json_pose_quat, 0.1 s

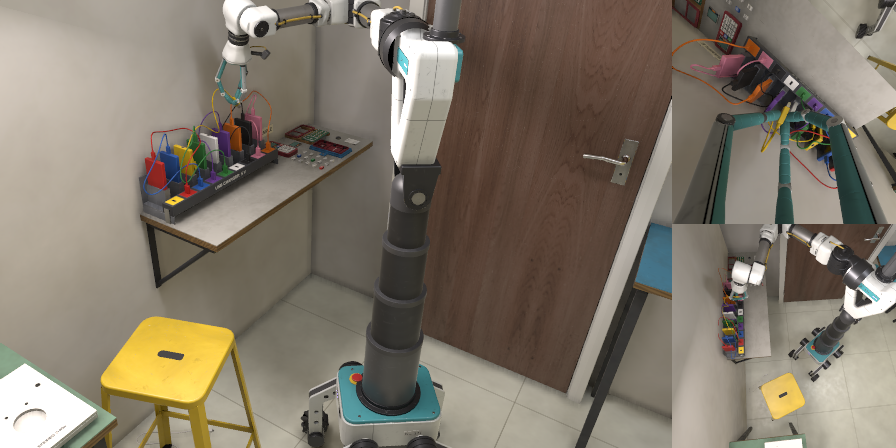R 459 -528 1127, 13 -25 -96, 47 87 -17, 3, tips 0 -11 199, 4 4 198, -5 4 198. Base. Camera 324 1204 1737, -10 -85 -52, -100 9 4
{"arm": {"position": [0.459, -0.528, 1.127], "rotation": [0.093, 0.234, 0.962, -0.109], "gripper": 0.003, "thumb": [0.000, -0.011, 0.199], "index": [0.004, 0.004, 0.198], "middle": [-0.005, 0.004, 0.198]}, "base": [0.000, 0.000, 0.000]}

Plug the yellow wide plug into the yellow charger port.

{"arm": {"position": [0.478, -0.525, 1.173], "rotation": [0.104, 0.256, 0.957, -0.090], "gripper": 0.015, "thumb": [0.000, 0.010, 0.191], "index": [-0.011, -0.013, 0.189], "middle": [0.009, -0.013, 0.190]}}
